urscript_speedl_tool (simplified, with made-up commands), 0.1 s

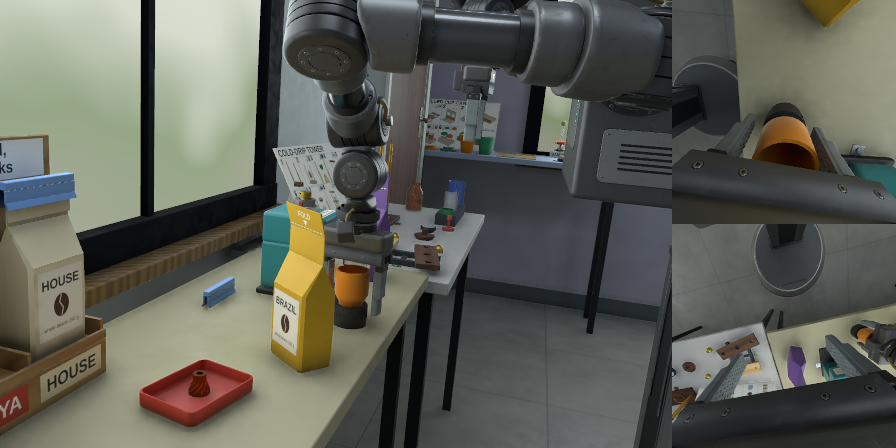R 261 58 1153, 0 100 0, -31 0 -95, 110. L 47 328 937, 0 100 0, -89 0 45, 76. Base. Camera 364, 1 21 98, 100 -7 0

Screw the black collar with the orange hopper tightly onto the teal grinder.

right: speedl(in_tool([0.000, 0.000, 0.000, 0.00, 0.00, 0.00]), a=5)
right: rq_move(0)
left: speedl(in_tool([0.002, 0.003, 0.018, 0.02, 0.01, 0.00]), a=5)
left: rq_move(171)
set_base([0.000, 0.000, 0.00])
